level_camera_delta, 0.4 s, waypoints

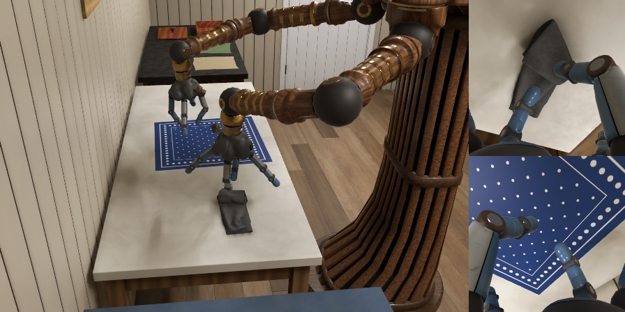R -179 771 1737, 9 100 0, -100 9 3, 40, tips 0 -29 179, 146 0 157, 0 30 179, -146 0 157. L -11 798 1321, -2 100 5, 24 -4 97, 36, tips 0 28 179, 145 0 158, 0 -28 179, -146 0 158. Base. Camera 1689, 0 47 88, 100 0 0

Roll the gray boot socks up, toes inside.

R500500501500500500501i500500500m500500500r500500500 L504493531466520508499t500500500i500500500m500501500r500500500 B500500500
